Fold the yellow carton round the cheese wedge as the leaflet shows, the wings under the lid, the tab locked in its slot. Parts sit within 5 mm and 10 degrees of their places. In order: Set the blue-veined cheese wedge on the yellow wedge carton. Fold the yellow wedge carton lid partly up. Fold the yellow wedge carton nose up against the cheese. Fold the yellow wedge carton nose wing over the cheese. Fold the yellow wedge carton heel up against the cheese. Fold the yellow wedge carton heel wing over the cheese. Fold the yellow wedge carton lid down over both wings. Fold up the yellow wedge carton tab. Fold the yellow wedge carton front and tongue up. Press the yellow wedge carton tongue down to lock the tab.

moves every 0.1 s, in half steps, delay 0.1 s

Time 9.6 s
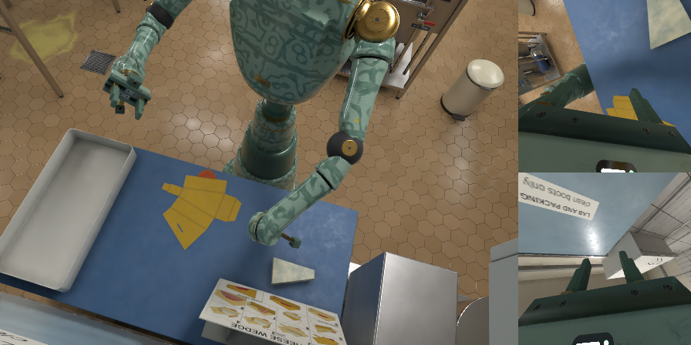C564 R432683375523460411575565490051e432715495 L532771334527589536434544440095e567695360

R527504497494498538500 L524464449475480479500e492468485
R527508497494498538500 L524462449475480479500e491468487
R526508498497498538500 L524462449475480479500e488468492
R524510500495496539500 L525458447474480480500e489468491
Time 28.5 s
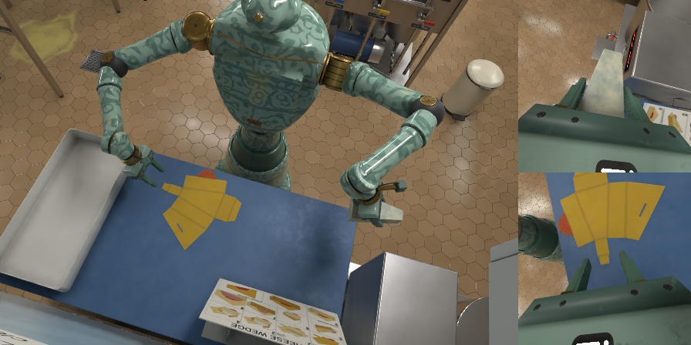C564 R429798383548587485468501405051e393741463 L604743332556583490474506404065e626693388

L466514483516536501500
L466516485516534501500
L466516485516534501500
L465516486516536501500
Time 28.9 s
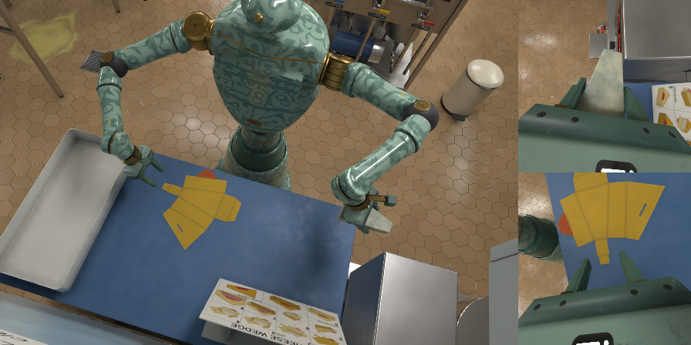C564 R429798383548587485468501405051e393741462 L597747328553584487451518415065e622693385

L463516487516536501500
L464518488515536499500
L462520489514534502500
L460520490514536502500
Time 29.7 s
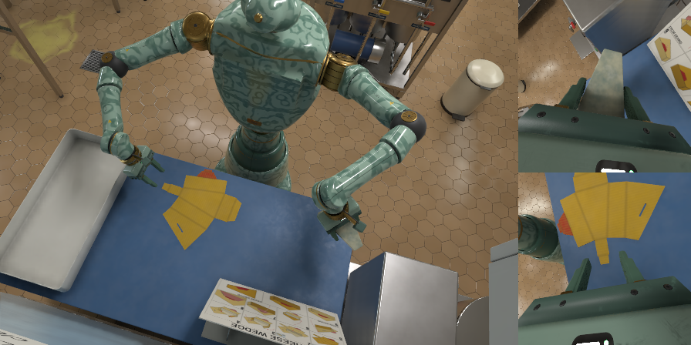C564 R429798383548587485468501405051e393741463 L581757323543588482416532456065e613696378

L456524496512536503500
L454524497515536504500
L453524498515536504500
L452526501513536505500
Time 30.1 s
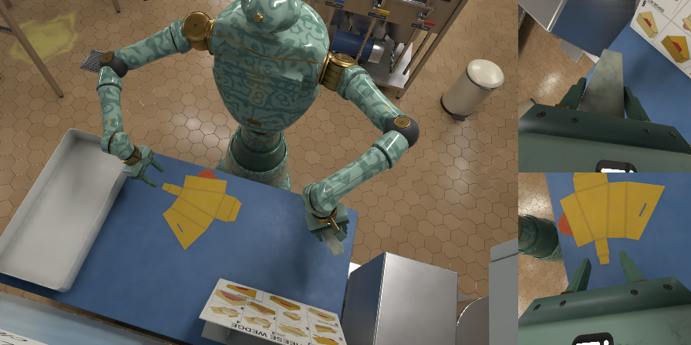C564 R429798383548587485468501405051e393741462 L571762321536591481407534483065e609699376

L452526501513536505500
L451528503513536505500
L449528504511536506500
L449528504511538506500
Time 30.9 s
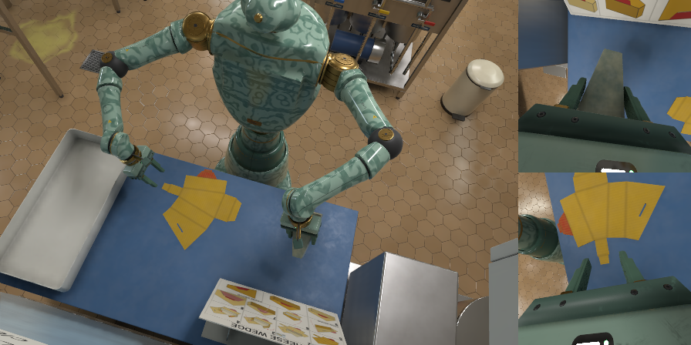C564 R429798383548587485468501405051e393741462 L550775322519597482411525537065e600706371

L468516508507522506500
L489504505
hold
hold
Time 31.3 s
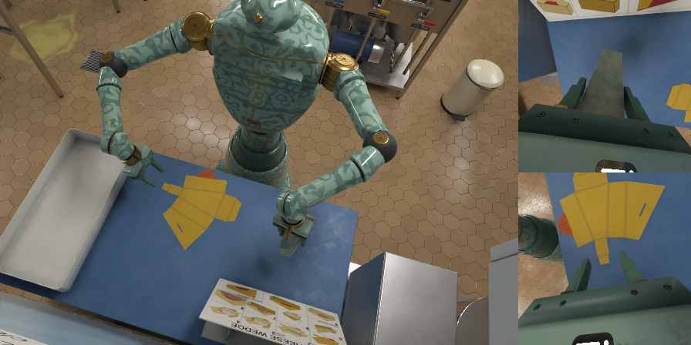C564 R429798383548587485468501405051e393741462 L544779323514598484416520550065e597709370

hold
hold
L502496504
hold
hold
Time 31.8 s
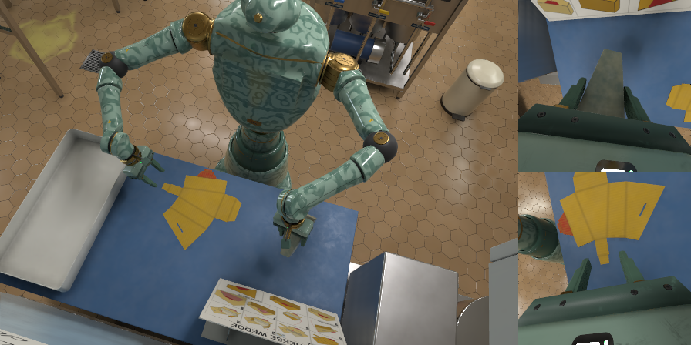C564 R429798383548587485468501405051e393741463 L544778324514598484415520550065e597709370

hold
L477510507504516503500
L455522512507530506500
L442528518509538509500
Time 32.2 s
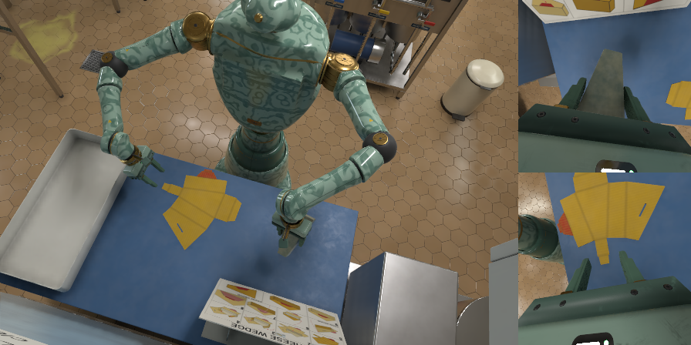C564 R429798383548587485468501405051e393741462 L542780324512598485419518556065e597709369

L442528518510536511500
L441528521508536512500
L442528523506536513500
L441526525506536513500
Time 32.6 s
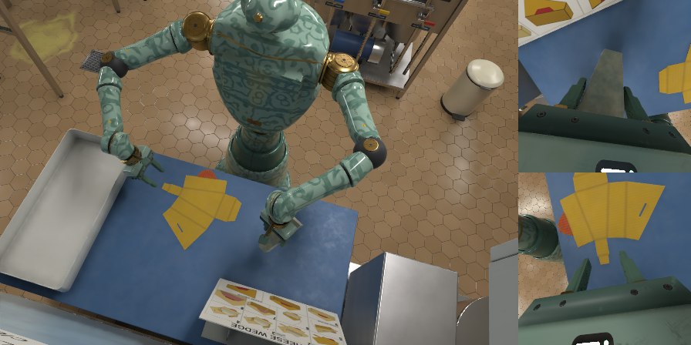C564 R429798383548587485468501405051e393741462 L529787328501599489435509576065e592714368

L441526525506536513500
L439524526507536514500
L440524528505536515500
L438524533503536516500
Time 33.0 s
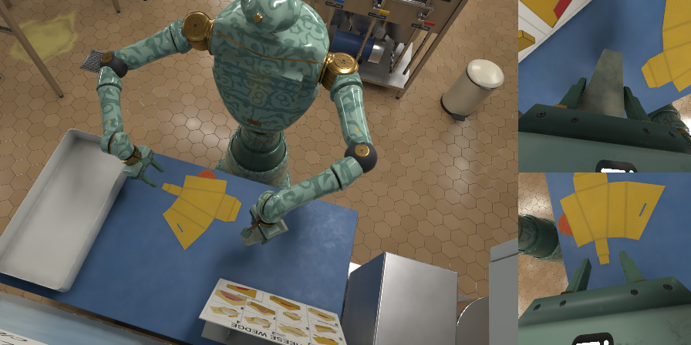C564 R429798383548587485468501405051e393741462 L517793333489599495457499590065e587720367

L438524533503534516500
L437522534502534519500
L439520535502534519500
L438518538501534522500
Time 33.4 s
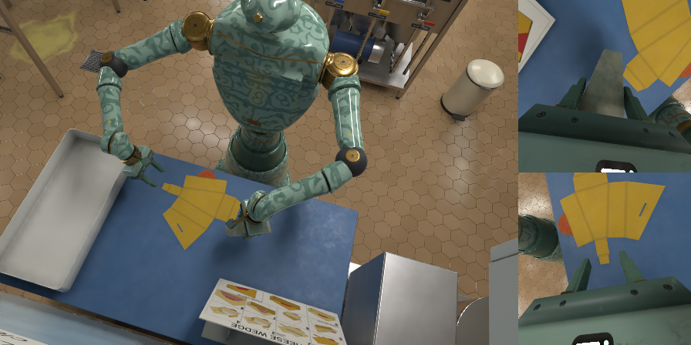C564 R429798383548587485468501405051e393741463 L504798339476597502481494598065e582726367

L437518541501532522500
L437518541499532522500
L435516541499532522500
L435514541499530525500
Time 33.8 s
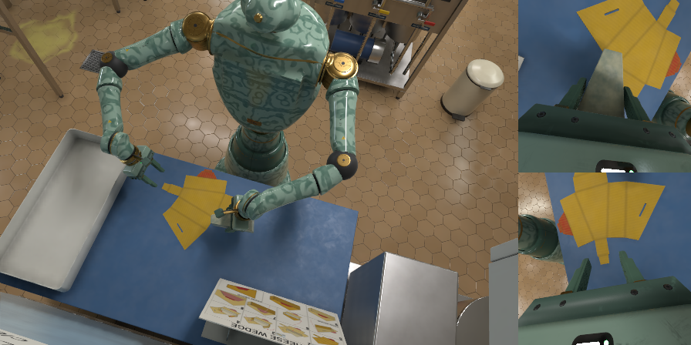C564 R429798383548587485468501405051e393741463 L490803347463592510506492600065e577733368

L436512543497528526500
L437510545495528527500
L440506542495526527500
L462502527497516517500
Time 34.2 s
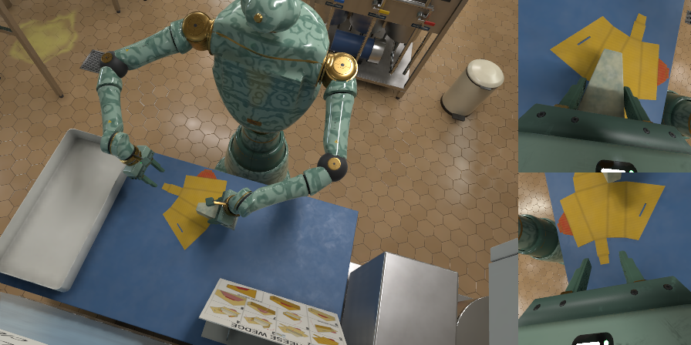C564 R429798383548587485468501405051e393741462 L477806356449585517527498596065e572741370

hold
hold
hold
L501498502
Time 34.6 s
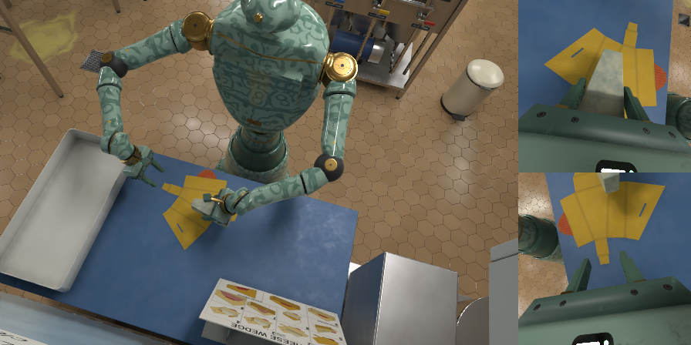C564 R429798383548587485468501405051e393741462 L473806358446582518532500595065e570744371

hold
hold
hold
R510500460501514502460 L512520503500502500500
R518502416501528502460 L522544505
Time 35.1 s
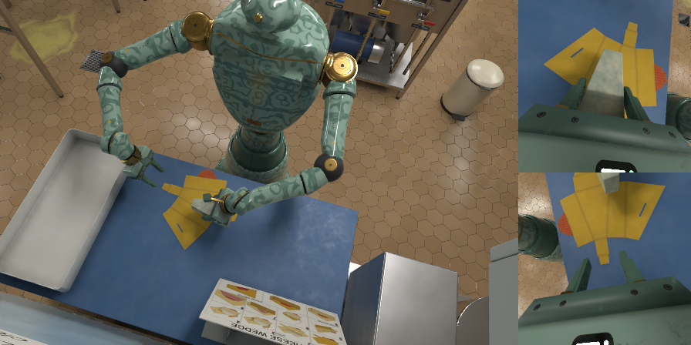C564 R429798383548587485468501405051e393741463 L473806358446582518532500595065e570744371

R524508396501536502460 L526560503500502500500
R521512395502538504481 L519560502500502500500
R519520400500538504500 L510544502
R518528403500536504500 L504526503
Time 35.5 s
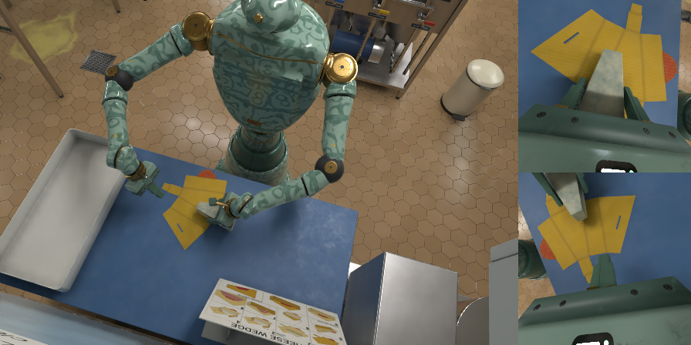C564 R433800364542588476448502415000e399744449 L477818359446582519534500594065e572750373

R516544408500536504500
R516560417500538504500 L500502500
R511578439500538504500
R505586460499536503500
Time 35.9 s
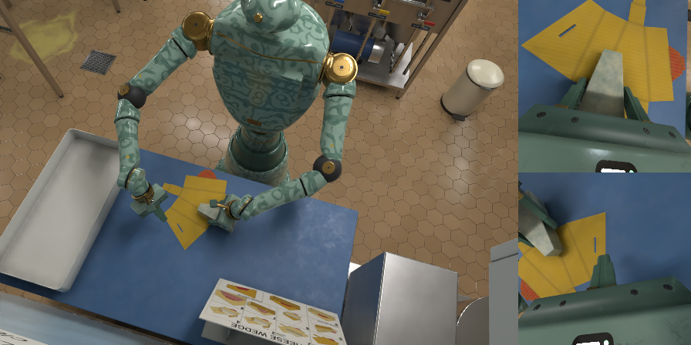C564 R436809345533589468428502431000e412749435 L477821359446582520534500594065e571752374

R500572482499524503500
R499544494
R499518498
R500508500
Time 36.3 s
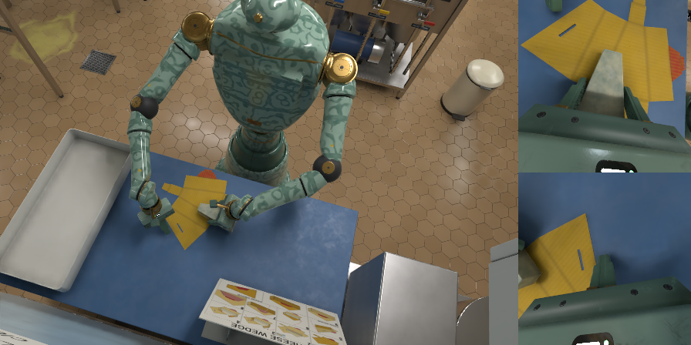C564 R437822340526589463417501444000e420755431 L477821359446582520534499594065e571752374

hold
hold
hold
R507504506 L500502500
R515502513500502500500 L500506500
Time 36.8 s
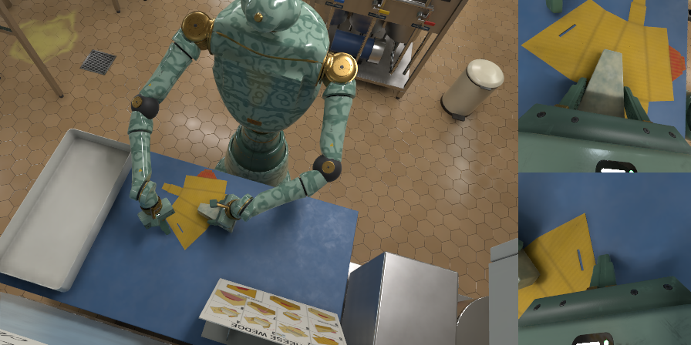C564 R437822340526589462417500444000e420755431 L477821359446582519534500594065e571752374

R518500514
R513500509
R508500503
hold
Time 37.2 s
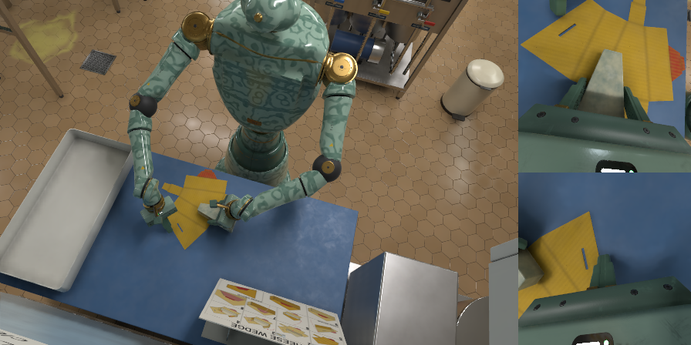C564 R439822342525589462417499445000e418756433 L478821359446582520534499594065e571752374

R508496503
R506494504
R505488502
R508484503
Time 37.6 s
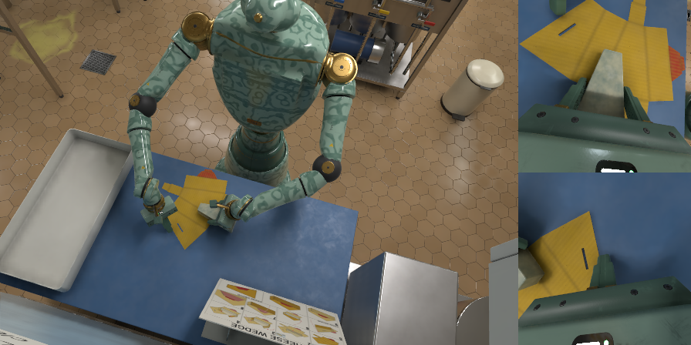C564 R439822342525589462417499445000e417756433 L478821359446582520534499594065e571752374

R509478505
R510474506
R511472508
R511474510
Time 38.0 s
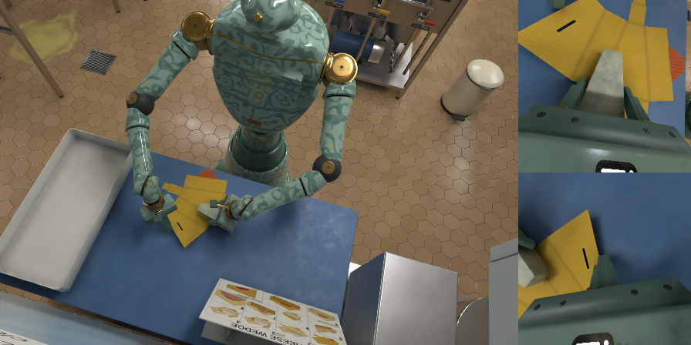C564 R439818342525589462417499445000e415754434 L478821359446582520534499594065e571752374

R511476510
R512478512
hold
R505494502
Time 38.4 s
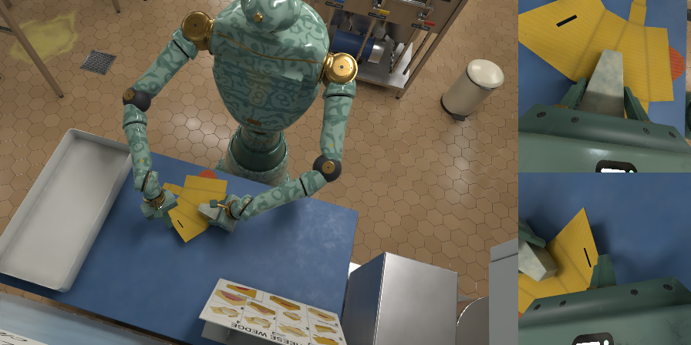C564 R440813344524589461417499445000e413752435 L478821359446582520534499594065e571752374

R489500490 L500506500498500501500
R478504482
R479516479
R486526484
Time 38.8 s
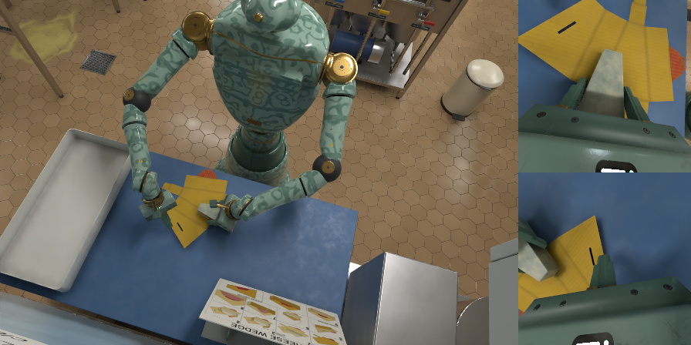C564 R439813343525589462417500444000e414752434 L478821359446582520534499594065e571752374

R497534493
R502534499
R504524503
hold
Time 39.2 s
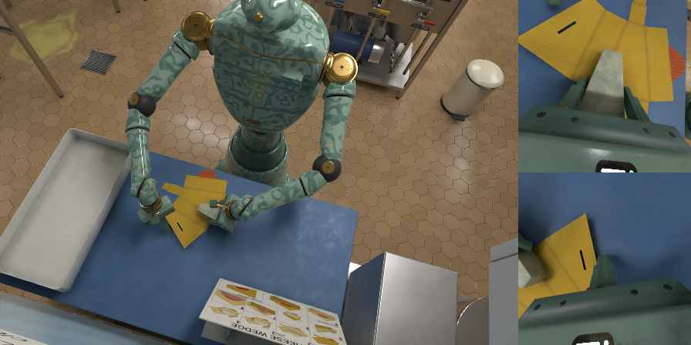C564 R438820341526589462417500444000e418754432 L478821359446582520534499594065e571752374

hold
hold
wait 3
R501500497
hold
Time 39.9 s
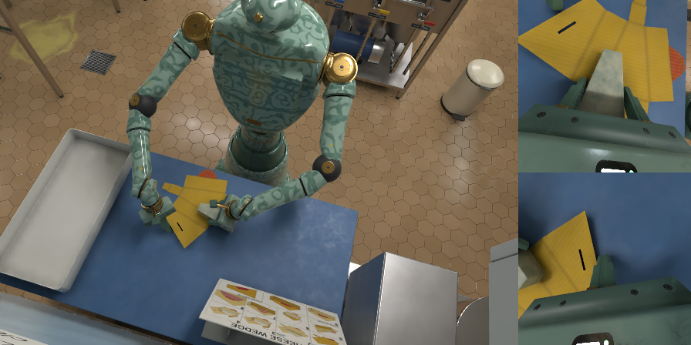C564 R438821341525589462417500444000e418755432 L478821359446582520534499594065e571752374

hold
hold
R506504504
R512508507
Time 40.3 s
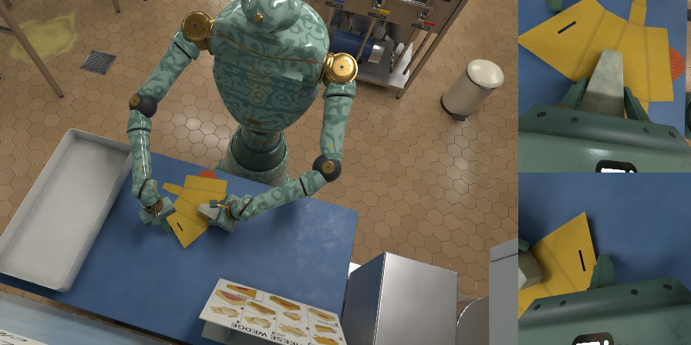C564 R438821341525589462417500445000e418755432 L478821359446582520534499594065e571752374

R511504508
R507496506
R508484507500496500500
R510472511502490499500
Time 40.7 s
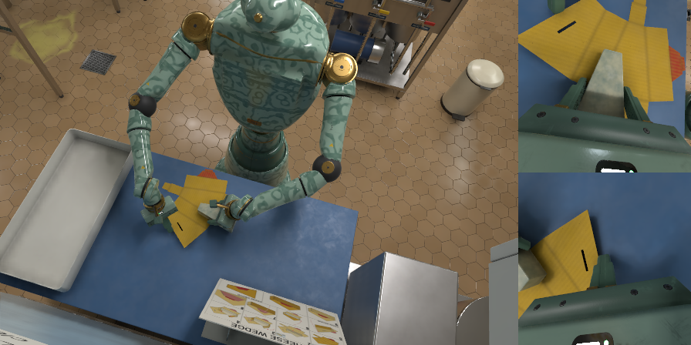C564 R440821342525589462417499445000e417755433 L478821359446582520534499594065e571752374

R514464516502486499500
R518462520502482499500
R523466525502476499500
R526474532502470499500
